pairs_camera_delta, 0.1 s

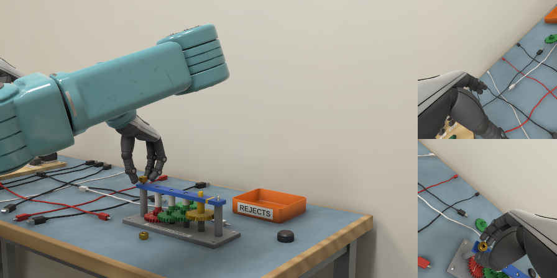R -138 76 1164, 0 98 18, 71 -13 69, 24, tips 15 27 124, 24 66 125, 6 66 125. L -448 -55 1298, 0 98 17, -62 14 -77, 96, tips 15 12 123, 21 -106 124, 4 -106 125. Base. Camera 375, -1 -98 -17

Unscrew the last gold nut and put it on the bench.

R: position x=+0 y=+1 z=+1 rotation rx=+0.2 ry=+28.6 rz=+5.0 grip=+1 thumb thumb_x=+0 thumb_y=+0 thumb_z=+0 index index_x=+0 index_y=+0 index_z=-1 middle middle_x=+0 middle_y=+0 middle_z=+0 | L: position x=+0 y=+0 z=+0 | base forward=+0 left=+0 turn_left=+0.0
